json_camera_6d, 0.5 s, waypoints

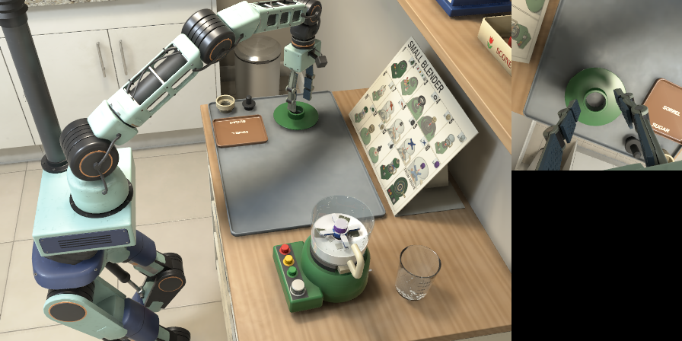R 130 -211 1640, 1 74 68, -65 52 -56, 64. Base. Camera 1080, 0 -72 -70
{"arm": {"position": [0.130, -0.211, 1.640], "rotation": [0.763, 0.435, -0.479, -0.647, 0.519, -0.559], "gripper": 0.064}, "base": [0.000, 0.000, 0.000]}

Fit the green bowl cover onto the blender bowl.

{"arm": {"position": [0.125, -0.213, 1.657], "rotation": [0.773, 0.444, -0.453, -0.634, 0.532, -0.561], "gripper": 0.064}, "base": [0.000, 0.000, 0.000]}
